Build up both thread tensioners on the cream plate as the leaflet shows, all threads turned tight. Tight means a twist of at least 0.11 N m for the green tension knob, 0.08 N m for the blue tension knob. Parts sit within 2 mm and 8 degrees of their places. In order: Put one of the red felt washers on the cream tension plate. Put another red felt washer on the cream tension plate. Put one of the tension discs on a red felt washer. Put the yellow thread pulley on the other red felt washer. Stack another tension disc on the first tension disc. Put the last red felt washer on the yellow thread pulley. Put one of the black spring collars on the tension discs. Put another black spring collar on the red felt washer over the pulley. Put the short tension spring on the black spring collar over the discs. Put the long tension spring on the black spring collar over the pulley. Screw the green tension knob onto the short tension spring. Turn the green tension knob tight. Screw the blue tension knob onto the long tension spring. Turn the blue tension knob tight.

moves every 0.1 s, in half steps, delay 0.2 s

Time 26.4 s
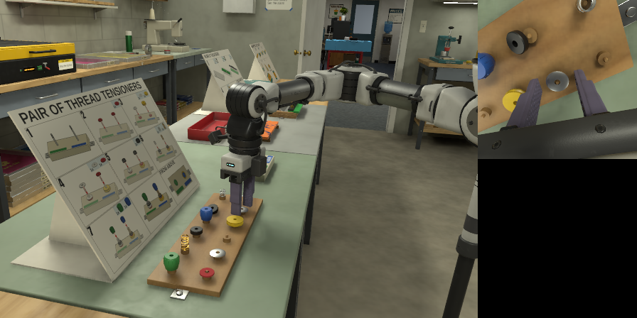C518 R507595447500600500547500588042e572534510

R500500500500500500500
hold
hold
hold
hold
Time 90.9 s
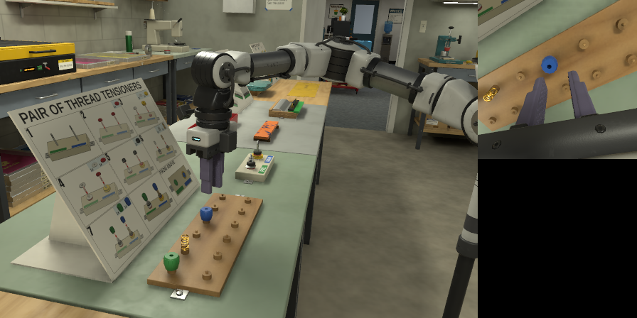C518 R490581436500600501547499588028e560519496

R471510402
R474516412
R484524440
R492528469
R496518489
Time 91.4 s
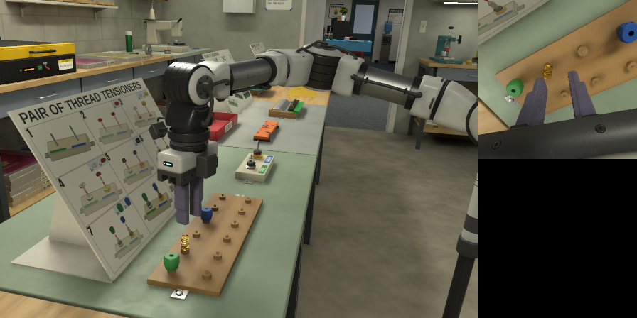C518 R483585409500600501547499588028e544522474

R499506496
hold
hold
R499516503
R499530503
R499536503
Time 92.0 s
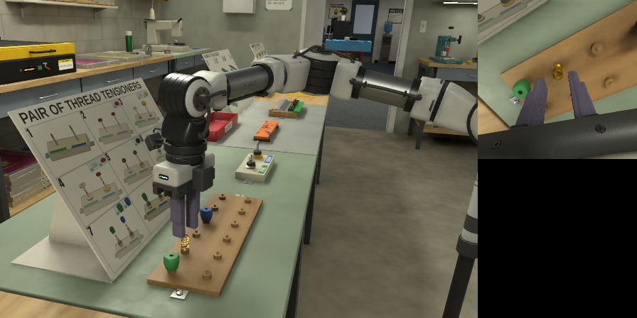C518 R482587407499600500547500588028e543524473

R498530501
R498518501
hold
hold
R500500500500500500480
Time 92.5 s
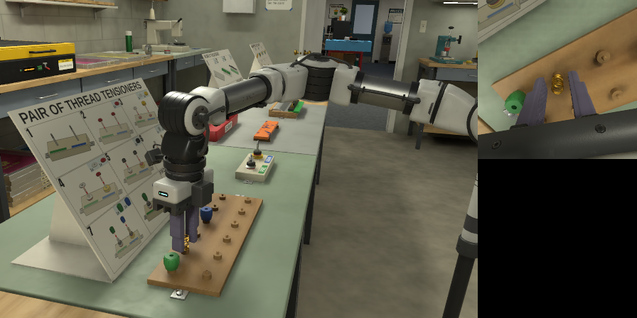C518 R482595407500600500547500588028e543527473

hold
hold
hold
hold
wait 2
R500500500500500500495
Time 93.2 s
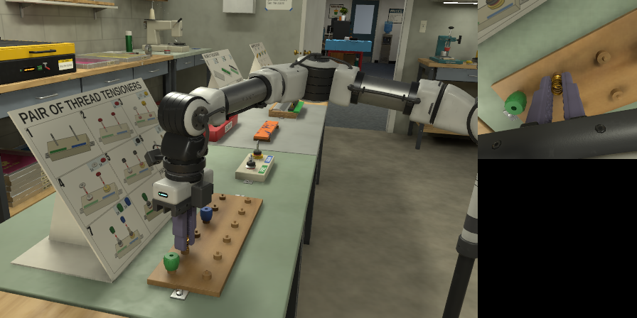C518 R482595407500600500547500588013e543527473

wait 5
R500490500
R501478504
R507464521
R512458542
R519464569
R527478590
